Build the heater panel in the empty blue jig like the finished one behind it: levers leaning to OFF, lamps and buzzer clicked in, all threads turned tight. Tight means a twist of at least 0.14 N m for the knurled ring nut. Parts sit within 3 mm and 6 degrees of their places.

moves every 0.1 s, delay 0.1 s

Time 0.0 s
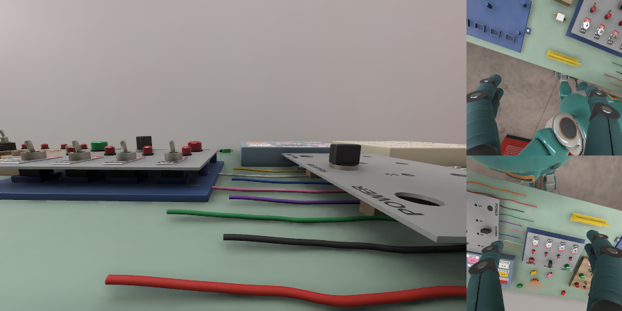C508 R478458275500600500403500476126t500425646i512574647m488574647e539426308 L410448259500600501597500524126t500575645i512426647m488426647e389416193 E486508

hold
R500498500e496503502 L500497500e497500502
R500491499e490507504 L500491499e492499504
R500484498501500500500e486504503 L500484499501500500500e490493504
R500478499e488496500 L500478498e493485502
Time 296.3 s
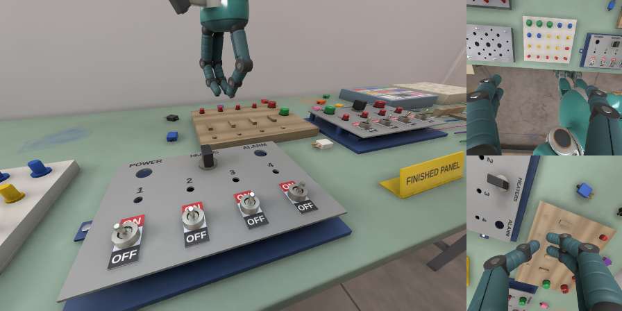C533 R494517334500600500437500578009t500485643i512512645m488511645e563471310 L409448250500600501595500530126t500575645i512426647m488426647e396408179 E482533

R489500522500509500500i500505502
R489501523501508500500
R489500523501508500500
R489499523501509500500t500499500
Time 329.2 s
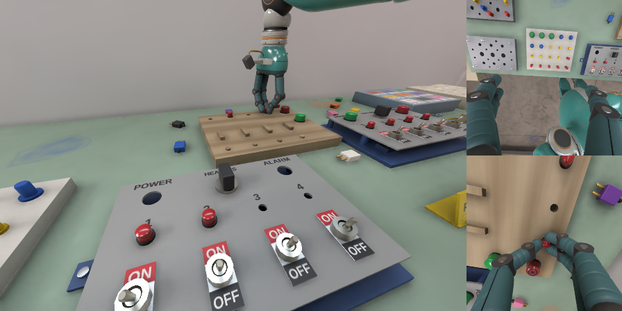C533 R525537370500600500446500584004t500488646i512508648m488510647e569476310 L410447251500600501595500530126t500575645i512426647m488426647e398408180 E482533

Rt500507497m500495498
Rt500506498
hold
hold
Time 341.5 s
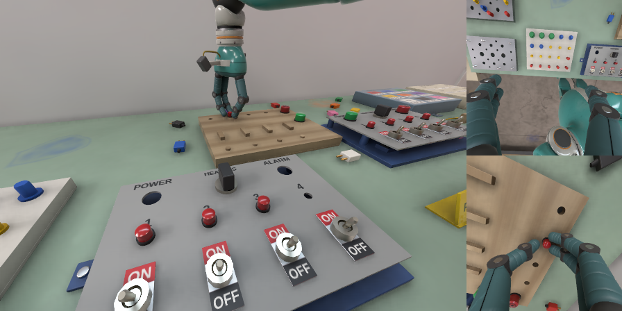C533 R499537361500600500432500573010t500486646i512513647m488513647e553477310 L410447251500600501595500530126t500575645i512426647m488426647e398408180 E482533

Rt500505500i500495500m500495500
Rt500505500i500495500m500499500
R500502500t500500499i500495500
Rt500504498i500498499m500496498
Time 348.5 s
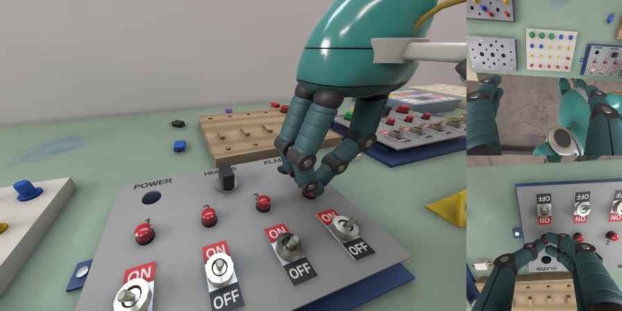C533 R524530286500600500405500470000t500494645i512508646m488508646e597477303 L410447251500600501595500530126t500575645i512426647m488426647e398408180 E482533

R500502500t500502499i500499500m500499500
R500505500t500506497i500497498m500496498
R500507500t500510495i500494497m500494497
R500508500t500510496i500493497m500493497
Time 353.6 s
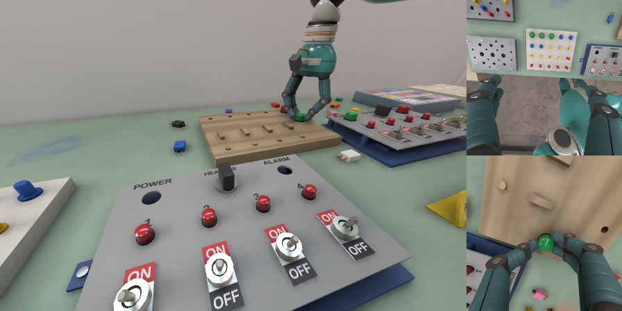C533 R544536354500600500432500573018t500483646i512518647m488518647e597475302 L410447251500600501595500530126t500575645i512426647m488426647e398408180 E482533

Rt500514494i500491496m500490496
Rt500519492i500488495m500487495
Rm500487495
hold
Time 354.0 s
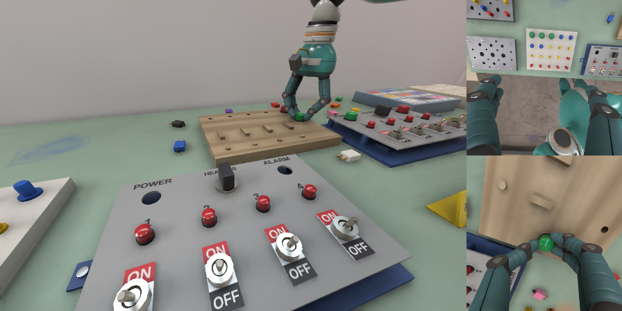C533 R544536354500600500432500573015t500484645i512517646m488517646e597475302 L410447251500600501595500530126t500575645i512426647m488426647e398408180 E482533

Rt500516493
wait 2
R500495500
R500489500
R500479500
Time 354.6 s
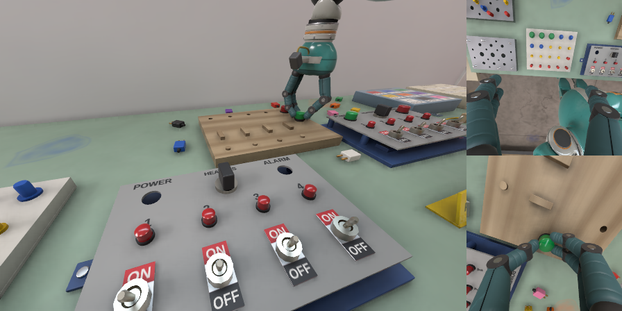C533 R544533354500600500432500573015t500485645i512517646m488517646e598474302 L410447251500600501595500530126t500575645i512426647m488426647e398408180 E482533

R499471499
R493467494500497500500
R486470486500493500500
R477478476500489500500
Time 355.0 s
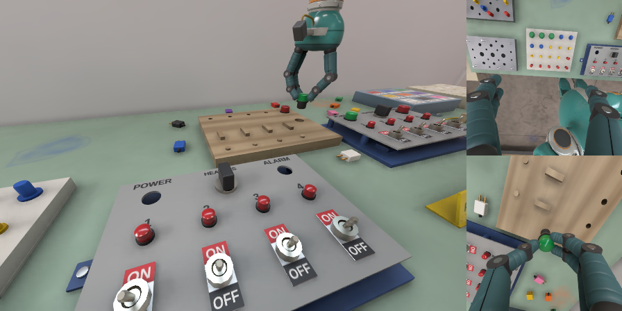C533 R541520351500600500428500569015t500485645i512517646m488517646e597469303 L410447251500600501595500530126t500575645i512426647m488426647e398408180 E482533

R468488467500485500500
R460495460500481500500e489498505
R456498455500479500500
R456500455500479500500t500517493i500487495m500486495
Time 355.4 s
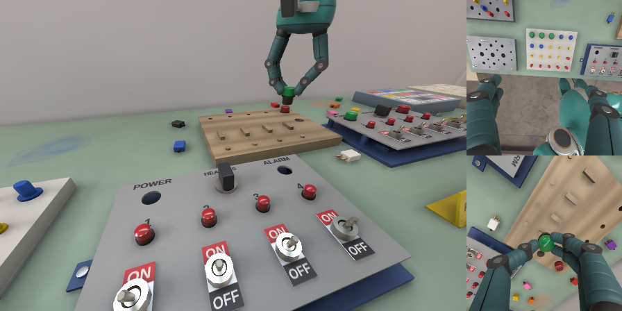C533 R525517334500600501412500548015t500485645i512517646m488517646e593468305 L410447251500600501595500530126t500575645i512426647m488426647e398408180 E482533

R456501455499479500500
R456500454499479500500t500518492i500486494m500485494
R456499454500479500500
R456500454500479500500
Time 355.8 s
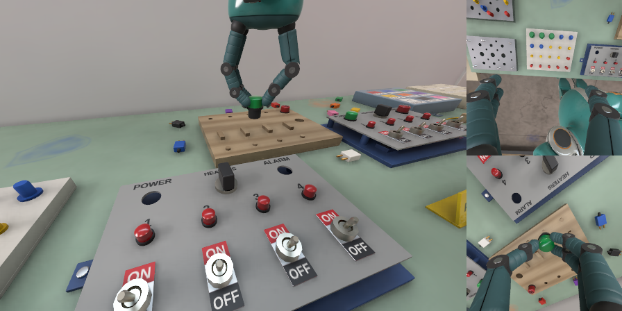C533 R506517314500600501401500517015t500485645i512516646m488517646e579470309 L410447251499600501595500530126t500575645i512426647m488426647e398408180 E482533

R456500455499479500500t500516493i500488495m500487495
R456501455499479500500e453500504
R457502456500480500500
R464507462500483500500
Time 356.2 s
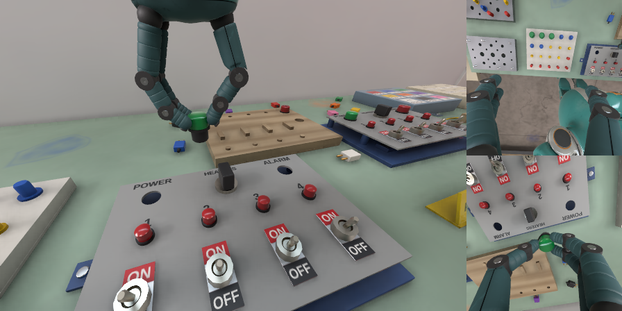C533 R486517294501600501401501485015t500485645i512516646m488517646e557471311 L410447251499600501595500530126t500575645i512426647m488426647e398408180 E482533

R472512470499486501500
R482518482499491501500
R491521491500495501500
R497517497
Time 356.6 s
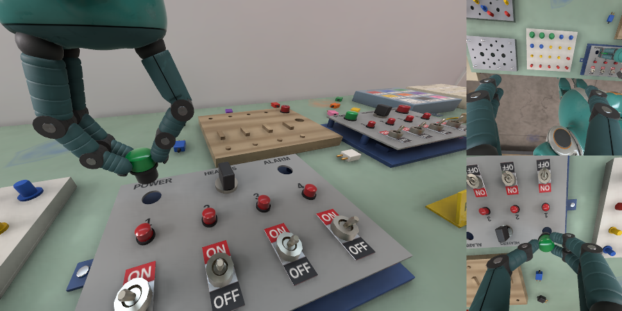C533 R478524285500600500405500470015t500485645i512516646m488517646e547475309 L410447251500600501595500530126t500575645i512426647m488426647e398408180 E482533

R499512499
R500506500500500500500
hold
R500500500
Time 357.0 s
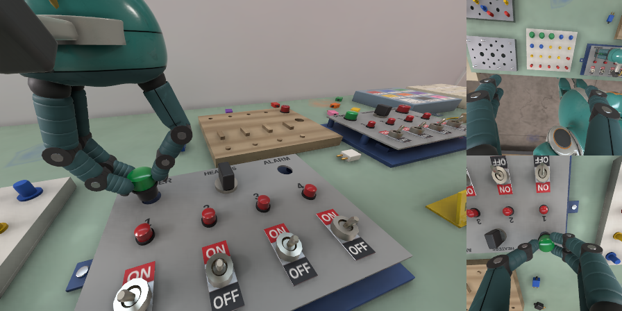C533 R477528284500600500405500470015t500485645i512516646m488517646e547477309 L410447251500600501595500530126t500575645i512426647m488426647e398408180 E482533

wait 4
R500499500
hold
hold
hold
R500501501499500500500
R501503502497500500500
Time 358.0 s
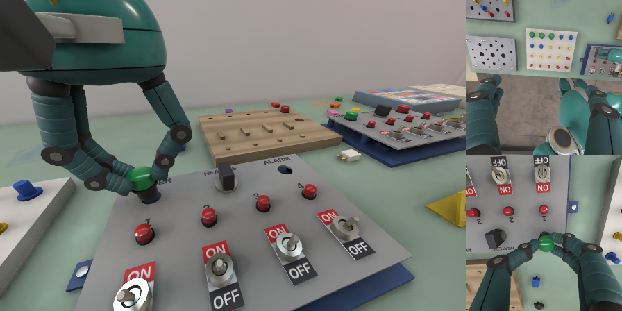C533 R477527284500600500405500470015t500485645i512516646m488517646e547477309 L410447251500600501595500530126t500575645i512426647m488426647e398408180 E482533

R501505503497500500500
R500505502498500500500
R500505501
R500505500
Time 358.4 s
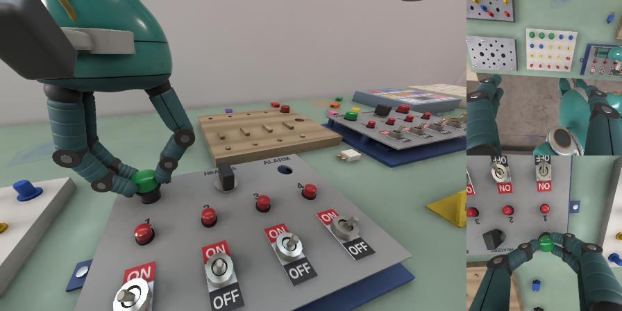C533 R478529285500600496405499470015t500485645i512516646m488517646e548478309 L410447251500600501595500530126t500575645i512426647m488426647e398408180 E482533

R500505500
R500505500
R500505500
R500504500
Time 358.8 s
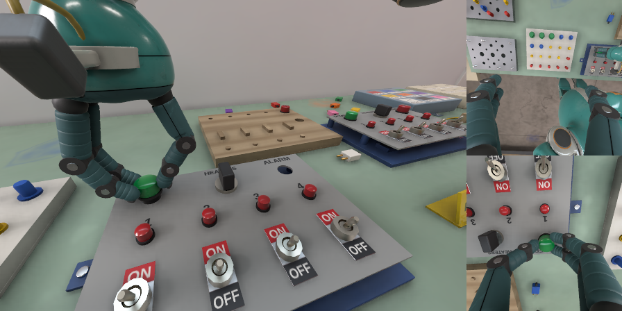C533 R478532285500600496405499470015t500485645i512516646m488517646e549480309 L410447251500600501595500530126t500575645i512426647m488426647e398408180 E482533

R500503500
hold
hold
R500503500
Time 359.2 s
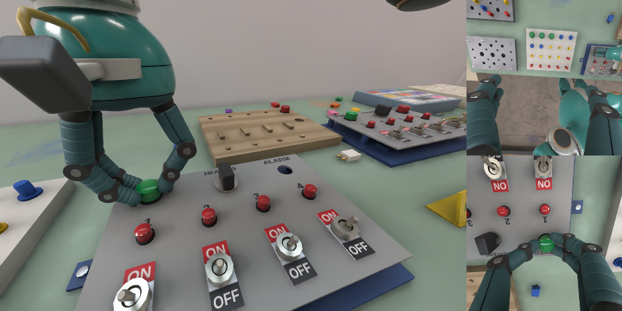C533 R478533285500600496405499470015t500485645i512516646m488517646e549480309 L410447251500600501595500530126t500575645i512426647m488426647e398408180 E482533

R500505500
R500507500i500487495m500486495
R500509500t500519492i500485495m500484495
R501510500t500521490i500484494m500483494
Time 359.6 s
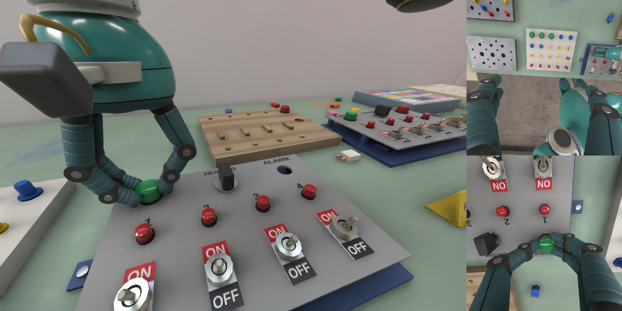C533 R477533285499600497405498470015t500484645i512516646m488517646e549481309 L410447251500600501595500530126t500575645i512426647m488426647e398408180 E482533

R501511500t500523489
hold
hold
R500504500t500517493i500487496m500487496
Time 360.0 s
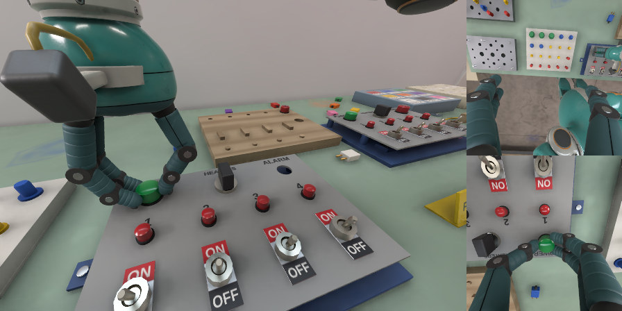C533 R477534285499600497405498470014t500485645i512516646m488517646e549481309 L410447251500600501595500530126t500575645i512426647m488426647e398408180 E482533

R500500500500500500500t500506498i500496499m500495499
R500500500t500499500i500501500m500501500
Rt500498500i500502500m500502500
Rt500497500i500503500m500503500
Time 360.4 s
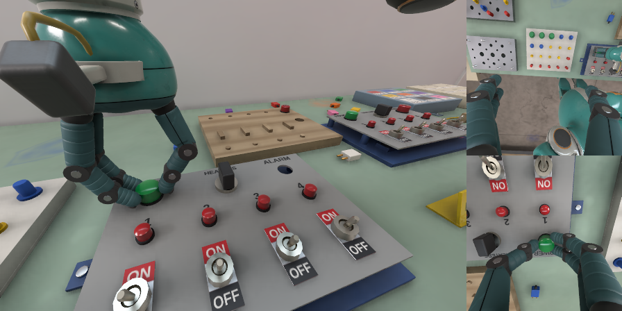C533 R478533285499600497405498470018t500483645i512518646m488518646e549481309 L410447251500600501595500530126t500575645i512426647m488426647e398408180 E482533

Ri500503500m500503500
Rt500498500
Rt500497500i500501500
R500499500t500497500
R500495500
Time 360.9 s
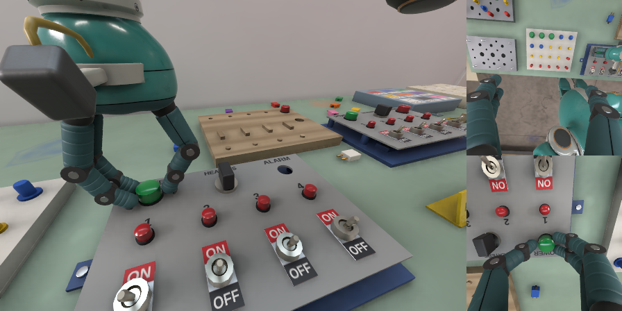C533 R478533285499600497405498470025t500479645i512521646m488521646e549481309 L410447251500600501595500530126t500575645i512426647m488426647e398408180 E482533

R500489500i500501500
R500481501t500499500
R502474502500501500500
R506472509500504500500
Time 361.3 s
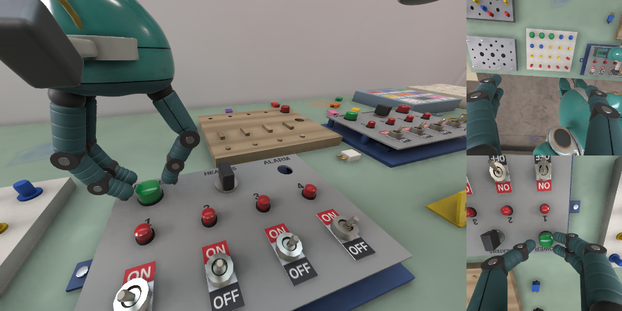C533 R478527285499600497405498470027t500477645i512522646m488521646e549476309 L410447251500600501595500530126t500575645i512426647m488426647e398408180 E482533

R512475517500508499500t500499500i500501500m500502500
R521482529500513499500
R528490539500517499500t500499500m500501500
R532497545500519499500
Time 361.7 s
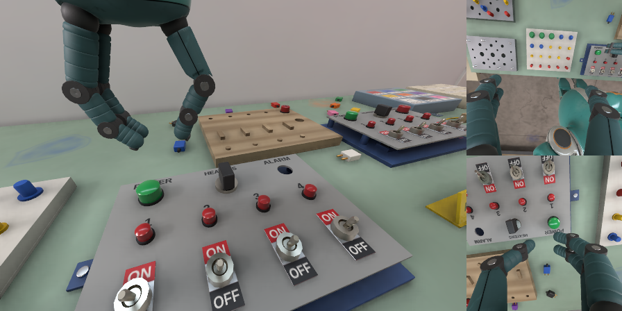C533 R485517295499600497401499485029t500477645i512522646m488523646e559472311 L410447251500600501595500530126t500575645i512426647m488426647e398408180 E482533

R535499549500521500500
R536500550501522499500
R536500550501522499500e532493496
R536501550501521499500
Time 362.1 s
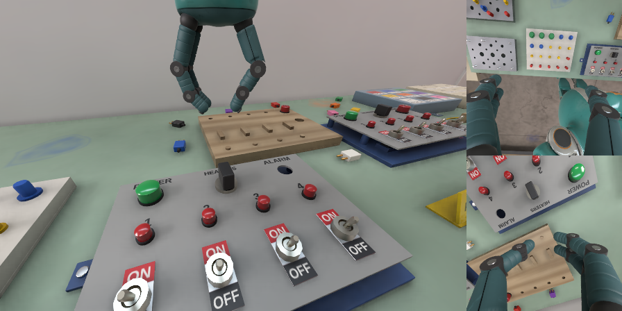C533 R500517316499600498401500517029t500476645i512523646m488523646e575470310 L410447251500600501595500530126t500575645i512426647m488426647e398408180 E482533

R536500550501521499500
R535501549501522499500
R536500550501522500500
R536500549501521500500
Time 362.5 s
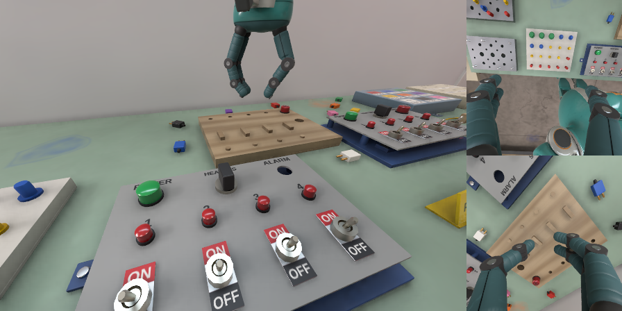C533 R514517336500600499410501545029t500476645i512523646m488523646e582469309 L410447251500600501595500530126t500575645i512426647m488426647e398408180 E482533

R535500548501521499500
R534501547501521499500
R532503545501520499500
R526510537501516500500
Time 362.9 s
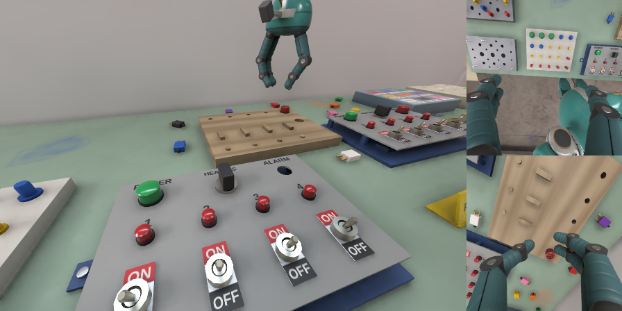C533 R531517360500600499432501574029t500476645i512523646m488523646e582468308 L410447251500600501595500530126t500575645i512426647m488426647e398408180 E482533

R519516527501512500500
R511521516501507499500
R505522508501503499500
R502517503
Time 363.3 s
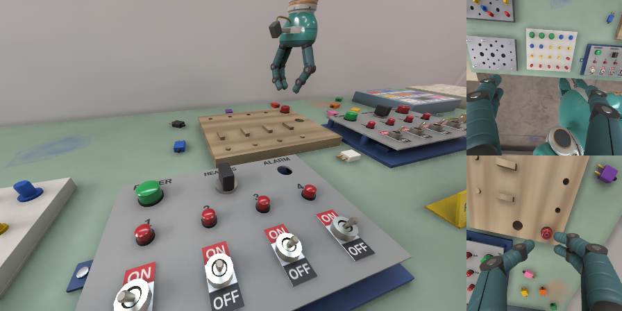C533 R538524370500600499445501583029t500476645i512523646m488523646e579471309 L410447251500600501595500530126t500575645i512426647m488426647e398408180 E482533

R500511500e502502500
R499506499
hold
hold
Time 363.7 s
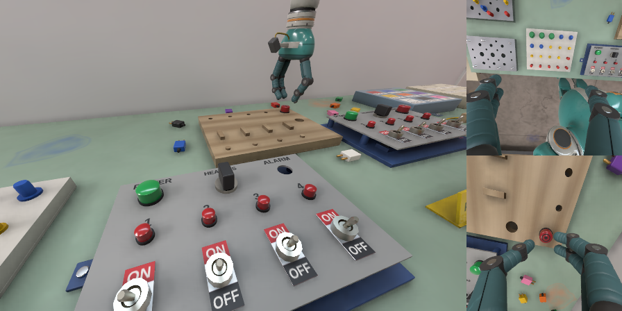C533 R539529371500600500445500584029t500476645i512523646m488523646e580472309 L410447251500600501595500530126t500575645i512426647m488426647e398408180 E482533

hold
R500505500
R500510501
R500514501500501500500
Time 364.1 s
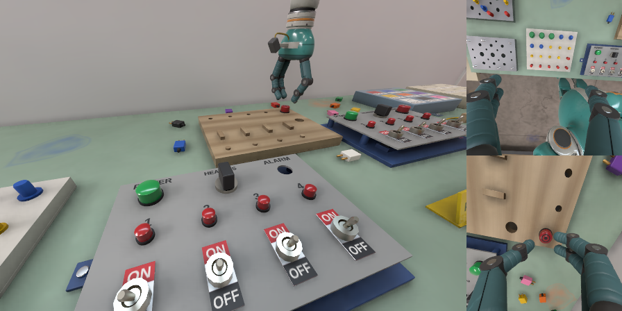C533 R539530371500600500445500584029t500476645i512523646m488523646e580473309 L410447251500600501595500530126t500575645i512426647m488426647e398408180 E482533

R500515500
R500512500
R500506501
hold
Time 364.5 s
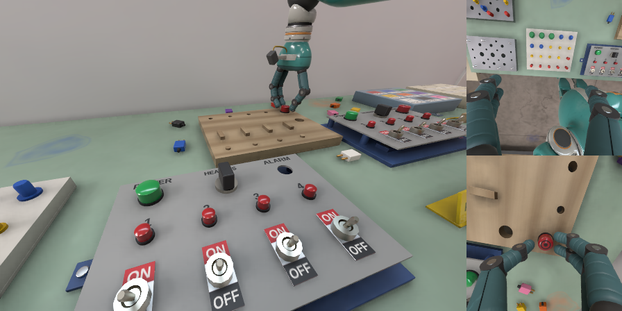C533 R539535371500600500446500584029t500476645i512523646m488523646e579475309 L410447251500600501595500530126t500575645i512426647m488426647e398408180 E482533

R500501500
hold
hold
Rt500504500i500497500m500496500
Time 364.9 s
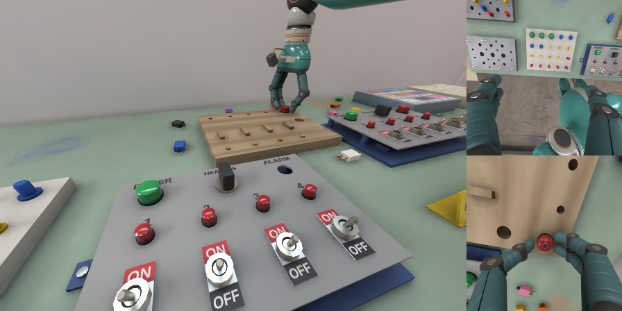C533 R539536371500600500446500584029t500476645i512523646m488523646e579475309 L410447251500600501595500530126t500575645i512426647m488426647e398408180 E482533

Rt500505500i500496500
Rt500505500i500496500m500496500
Rt500505500i500496500m500496500
Rt500505500i500496500m500496500
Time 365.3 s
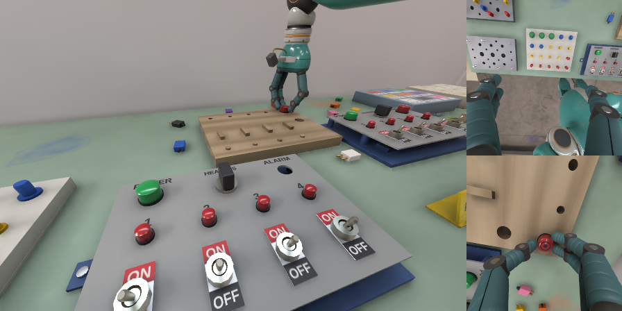C533 R539536371500600500446500584020t500482645i512518646m488519646e579475309 L410447251500600501595500530126t500575645i512426647m488426647e398408180 E482533

Rt500499500i500496500m500500501
Rt500501500i500500501m500499500
Rt500510496i500494498m500493497
Rt500519492i500489495m500486495
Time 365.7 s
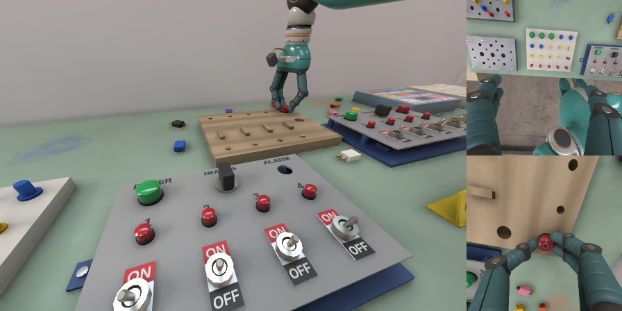C533 R539536371500600500446500584018t500483646i512517647m488518647e579475309 L410447251500600501595500530126t500575645i512426647m488426647e398408180 E482533

Ri500488495m500487495
Ri500488495m500486495
Rt500516493
Rt500517493i500487495
hold
Rt500517492m500485494
R500499500t500518492i500486495
R500495500m500484494
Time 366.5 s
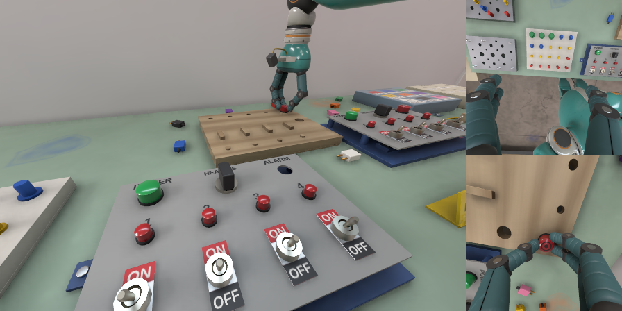C533 R539536371500600500446500584015t500485645i512516646m488517646e579475309 L410447251500600501595500530126t500575645i512426647m488426647e398408180 E482533

R500489500t500519491
R500481500i500485494
R500474499500499500500t500520491m500483494
R498469493500497500500
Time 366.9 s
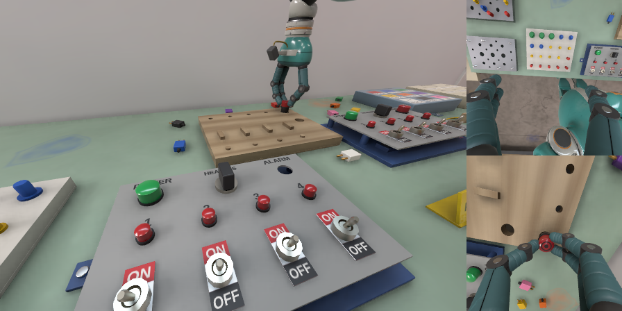C533 R539529371500600500446500584015t500485645i512516646m488517646e580472309 L410447251500600501595500530126t500575645i512426647m488426647e398408180 E482533

R496470486500493500500t500520490i500484493m500483493
R493477474500486500500t500521490m500482493
R490485462499480500500i500483493e524492493
R488493452499475500500e525495491
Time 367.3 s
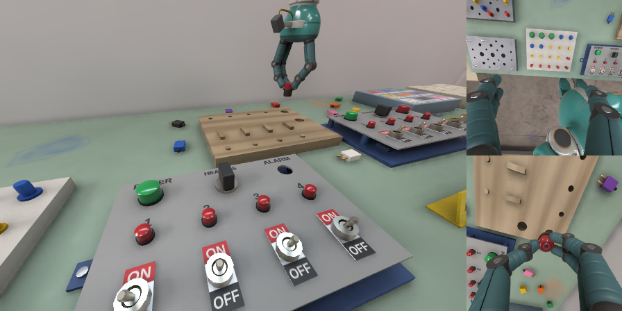C533 R536518362500600501433500574014t500485645i512516646m488517646e587467307 L410447251500600501595500530126t500575645i512426647m488426647e398408180 E482533

R486497445499471500500e524499491
R485499442499470500500e520500492
R484502441499470500500
R484500441499470501500
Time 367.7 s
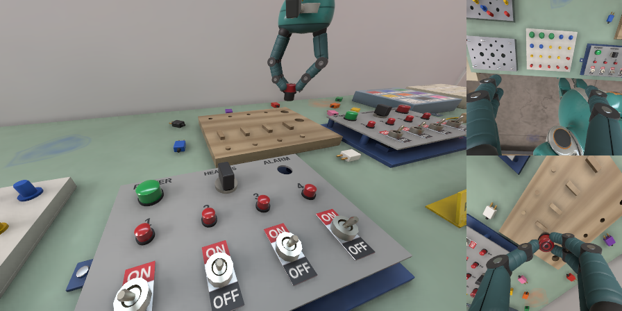C533 R530517338500600501408500540014t500485645i512516646m488517646e596467304 L410447251500600501595500530126t500575645i512426647m488426647e398408180 E482533

R484501441499469500500
R485501443499470500500
R485503446499472500500
R487508454499476500500
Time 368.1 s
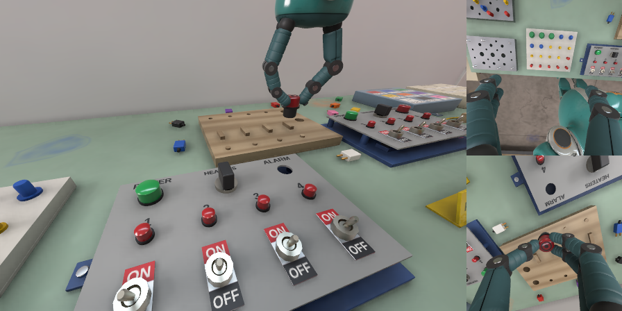C533 R524517313500600501400500495014t500485645i512516646m488517646e596468303 L410447251500600501595500530126t500575645i512426647m488426647e398408180 E482533

R490513464499481500500
R494518477499488500500
R497520488499494500500
R499516496
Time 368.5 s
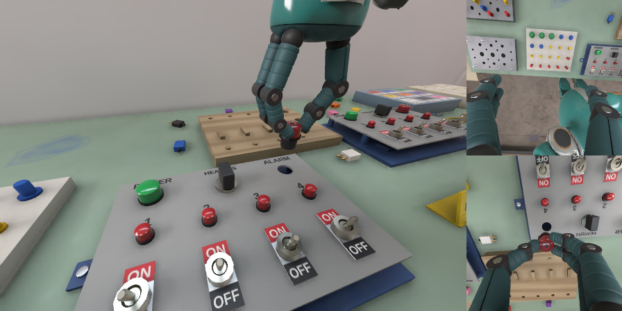C533 R520523299500600500404500471014t500485645i512516646m488517646e594473304 L410447251500600501595500530126t500575645i512426647m488426647e398408180 E482533

R499510499
R499505500
R500502500
hold
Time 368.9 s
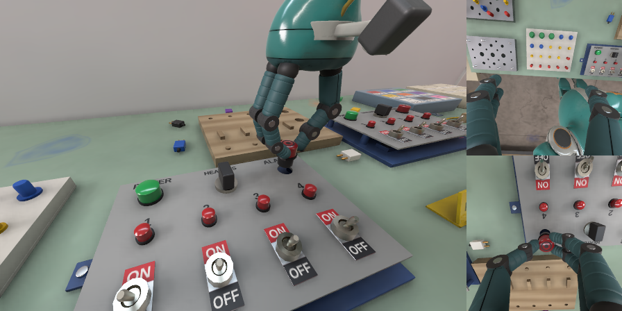C533 R520527298500600500405500470014t500485645i512516646m488517646e594474304 L410447251500600501595500530126t500575645i512426647m488426647e398408180 E482533

hold
hold
R501502500500499502500
R502504499500499503500
R502505499500500502500
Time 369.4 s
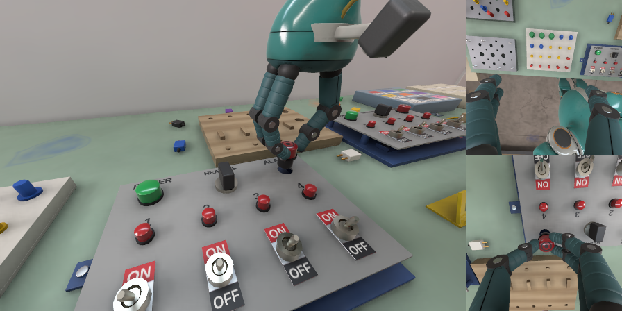C533 R520528298498600500405498469014t500485645i512516646m488517646e596475303 L410447251500600501595500530126t500575645i512426647m488426647e398408180 E482533

R501506500
R500506500
R500505500
R500505500
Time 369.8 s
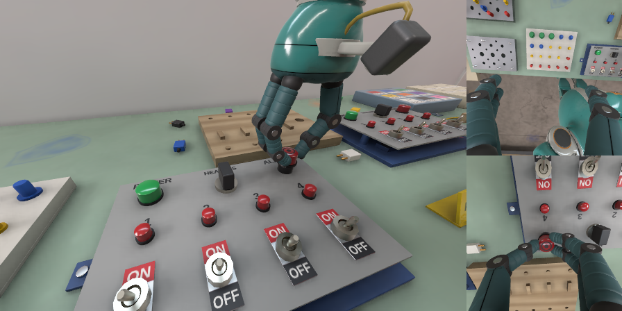C533 R521530298497600500405497470014t500485645i512516646m488517646e596476303 L410447251500600501595500530126t500575645i512426647m488426647e398408180 E482533

R500505500500500501500
R500505500
R500503500
R500502500
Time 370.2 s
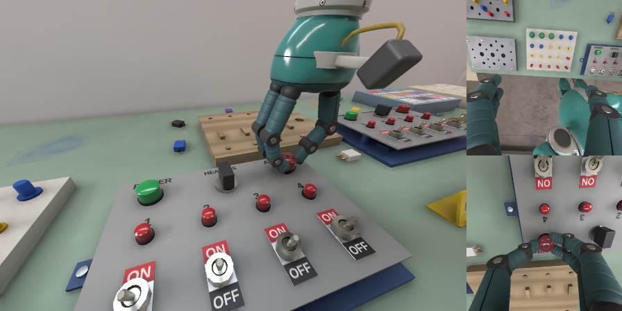C533 R521532298496600500405496470014t500485645i512516646m488517646e597477302 L410447251500600501595500530126t500575645i512426647m488426647e398408180 E482533

hold
hold
R500502500
R500505500
R500507500
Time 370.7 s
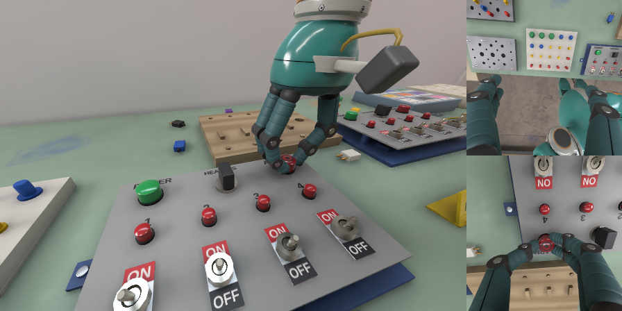C533 R521533298496600500405496470014t500485645i512516646m488517646e597478302 L410447251500600501595500530126t500575645i512426647m488426647e398408180 E482533

R501509500
R501510500
R501511500
hold
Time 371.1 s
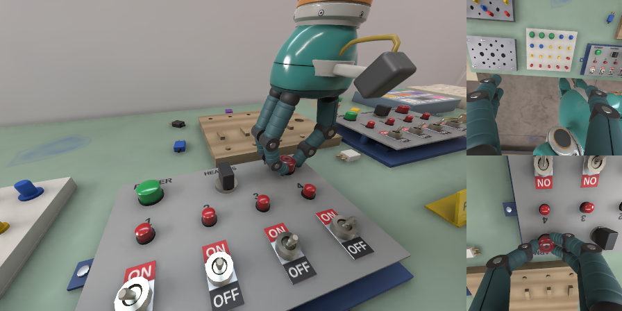C533 R521533298496600500405496469014t500485644i512515645m488517646e597478302 L410447251500600501595500530126t500575645i512426647m488426647e398408180 E482533

hold
R500505500t500511495i500492497m500491497
R500500500500500500500t500500501i500499500m500499500
R500500500t500499500i500501500m500501500
Rt500498500i500502500m500502500
